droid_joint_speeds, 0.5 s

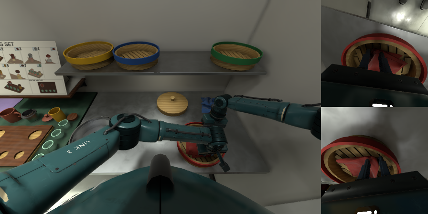R joints 72 44 -101 79 95 -71 -149, 452 -256 45, -22 13 -97, 1 -99 -13, 26. L joints 62 -21 -102 64 58 -67 93, 347 -230 45, 14 -20 -97, 0 98 -20, 26. Torso joints 481. Base. Head 0 46. Camera 110 0 610, 70 0 -72, 0 -100 0

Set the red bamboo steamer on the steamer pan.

[0.10, 0.08, -0.02, 0.07, 0.07, -0.06, -0.02, 0.76, 0.05, 0.16, 0.08, 0.26, -0.04, 0.19, 0.10, 0.77, 0.002, 0.000, 0.000, 0.000, 0.00, 0.00]
